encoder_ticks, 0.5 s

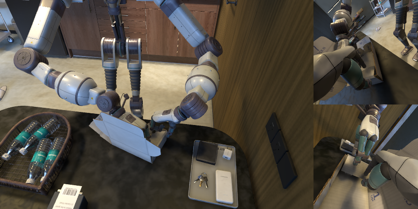R joints 67 19 -85 89 30 -31 31, 650 232 67, 17 25 -95, 53 79 31, 4, tips 21 40 153, 24 75 155, 9 54 92. L joints 39 46 -27 88 92 -85 -87, 609 311 93, 7 -10 -99, 20 98 -9, 30, tips 21 -23 153, 22 -92 154, 9 -55 93. Torso joints 537. Base. Camera 1261 336 910, -72 -5 -70, -7 100 0
2806,2260,1080,3064,2385,1693,2401,4,21,40,153,24,75,155,9,54,92,2495,2571,1737,3046,3098,1083,1055,30,21,-23,153,22,-92,154,9,-55,93,537,0,0,2048

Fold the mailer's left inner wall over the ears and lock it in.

2806,2259,1080,3063,2385,1693,2401,4,22,40,153,24,76,155,9,54,92,2500,2565,1724,3032,3075,1086,1052,30,21,-24,153,22,-92,155,9,-55,93,537,0,0,2048
